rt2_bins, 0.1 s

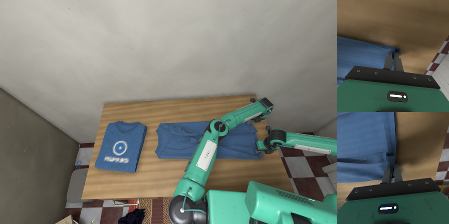R 445 -212 15, -1 8 -100, 11 -99 -8, 9. L 649 -194 16, 0 7 -100, 10 -99 -7, 7. Base. Camera 57 242 1049, 53 11 -84, 9 -99 -8

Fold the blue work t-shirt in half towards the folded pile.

0 128 129 128 128 128 128 236 128 128 128 128 128 128 237 128 128 128
